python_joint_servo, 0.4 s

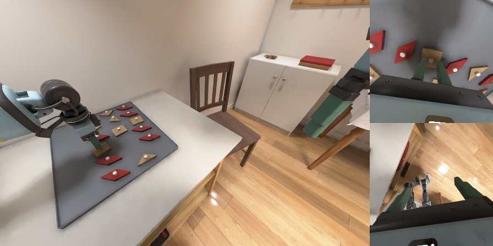R joints 151 58 -77 117 -58 114 -112, 386 -277 275, 0 0 -100, 0 -100 0, 110. L joints 126 58 -90 99 -89 91 -2, 536 345 49, 0 1 -100, 67 74 1, 27. Torso joints 293. Base. Head 0 41. Camera 233 1 421, 75 1 -66, 1 -100 0
right.servo_j([2.637, 1.019, -1.336, 2.048, -1.021, 1.991, -1.962])
right.gripper.move(0.110)
left.servo_j([2.195, 1.020, -1.579, 1.724, -1.561, 1.585, -0.035])
left.gripper.move(0.027)
torso.move(0.293)
base.move(0.000, 0.000, 0.000)
head.move(0.009, 0.718)

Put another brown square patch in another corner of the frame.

left.servo_j([2.191, 1.019, -1.580, 1.722, -1.564, 1.578, -0.036])
